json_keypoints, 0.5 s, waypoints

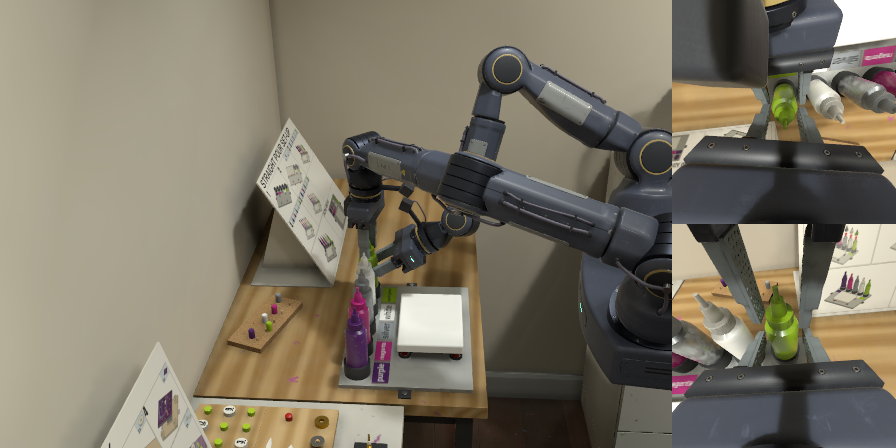R 610 -49 80, 84 11 -53, 12 -99 -1, 52. L 615 -49 130, 0 1 -100, 9 100 1, 39. Base. Camera 293 1318 951, 24 -85 -48, -97 -24 -6
{"right": {"points": [509.0, -62.0, 143.3, 605.6, -13.4, 80.0, 614.4, -84.9, 79.6]}, "left": {"points": [615.4, -49.3, 250.1, 617.9, -19.3, 130.3, 612.4, -78.0, 129.9]}, "base": [0.0, 0.0, 0.000]}

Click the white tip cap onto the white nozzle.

{"right": {"points": [496.2, -61.8, 151.8, 592.7, -13.7, 88.1, 601.5, -85.2, 88.1]}, "left": {"points": [615.5, -48.7, 265.8, 616.7, -18.6, 145.9, 613.6, -77.4, 145.6]}, "base": [-0.2, 0.0, 0.001]}
